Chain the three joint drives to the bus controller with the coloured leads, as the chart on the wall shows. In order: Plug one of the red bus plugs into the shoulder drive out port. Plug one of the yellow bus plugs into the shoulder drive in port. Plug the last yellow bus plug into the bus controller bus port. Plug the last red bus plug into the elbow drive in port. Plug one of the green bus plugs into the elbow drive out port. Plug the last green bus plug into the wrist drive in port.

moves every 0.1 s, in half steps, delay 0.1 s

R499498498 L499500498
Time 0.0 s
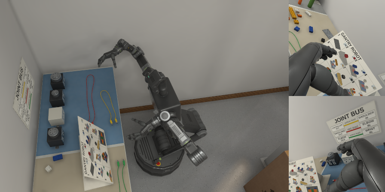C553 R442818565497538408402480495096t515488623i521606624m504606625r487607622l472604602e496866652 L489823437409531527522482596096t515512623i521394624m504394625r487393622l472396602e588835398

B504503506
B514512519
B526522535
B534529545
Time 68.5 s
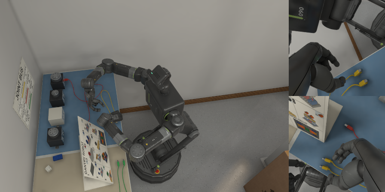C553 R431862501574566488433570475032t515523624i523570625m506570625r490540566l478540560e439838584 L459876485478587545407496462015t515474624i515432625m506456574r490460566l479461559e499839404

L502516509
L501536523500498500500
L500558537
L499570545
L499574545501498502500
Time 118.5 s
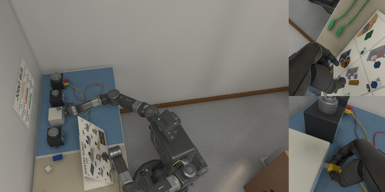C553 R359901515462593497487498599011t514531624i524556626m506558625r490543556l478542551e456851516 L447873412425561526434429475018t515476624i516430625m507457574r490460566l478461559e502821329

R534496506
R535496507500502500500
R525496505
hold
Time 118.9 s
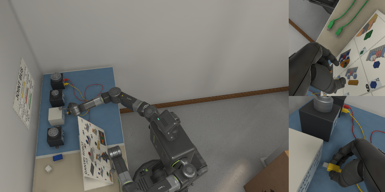C553 R364901516462592497487498599011t515531624i524557626m506558625r490543556l478542551e459850522 L447873411425561525434429475018t515476624i516430625m507457574r490460566l478461559e502821328

hold
hold
hold
R492496494500498500500
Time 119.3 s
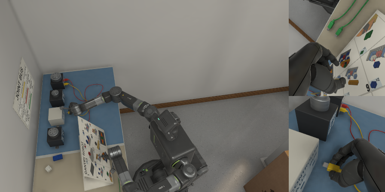C553 R365901517462593497488498599011t515531624i524557626m506558625r490543556l478542551e460850522 L447873411425561525434429475018t515476624i516430625m507457574r490460566l478461559e502821328

R484494490
R478494490498498501500
R481496493
R486498496
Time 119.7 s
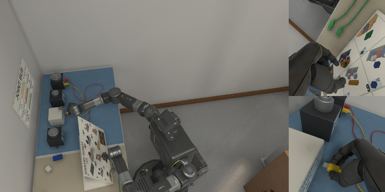C553 R362901515462593497487498599011t515531624i524557626m506558625r490543556l478542551e458850520 L447873412425561525434429475018t515476624i516430625m507457574r490460566l478461559e502821328

R492496496
R493496498
R495496497
R496496495
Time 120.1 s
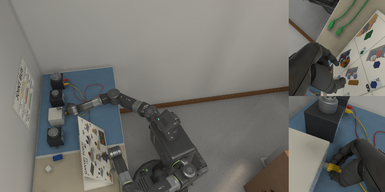C553 R359901515462592496487499599011t515531624i524557626m506558625r490543556l478542551e456851517 L447873412425561525434429475018t515476624i516430625m507457574r490460566l478461559e502820328

hold
hold
R497496497
R495496497
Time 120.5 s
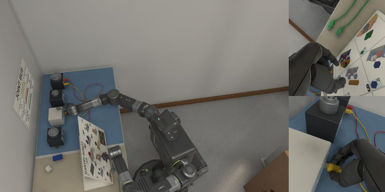C553 R359901515462592496487498599011t515531624i524557626m506558625r490543556l478542551e456851516 L447873412425561526434429475018t515476624i516430625m507457574r490460566l478461559e502820328

R493496495500500500500
R492496494
hold
R496498495
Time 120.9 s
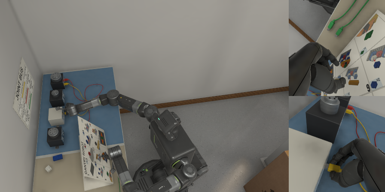C553 R358901515463593497487498599011t514531624i524556626m506558625r490543556l478542551e455851515 L447873412425561526434429475018t515476624i516430625m507457574r490460566l478461559e502821328

Rt506515496m500495499
hold
hold
R502496496t503508498i499495498m500498499
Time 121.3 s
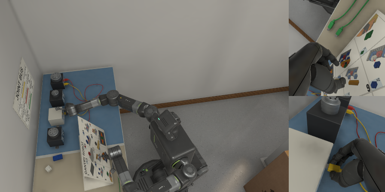C553 R358901515463593497487498599011t514531624i524556626m506558626r490543556l478542551e454851515 L447873412425561526434429475018t515476624i516430625m507457574r490460566l478461559e502821329

Rt500500499i500499500m500500499
R505496496t500499500i500501500m500501499
R507496496t500498500i500502500m500502500
R512498498495506504500t500498500i500502500m500502500
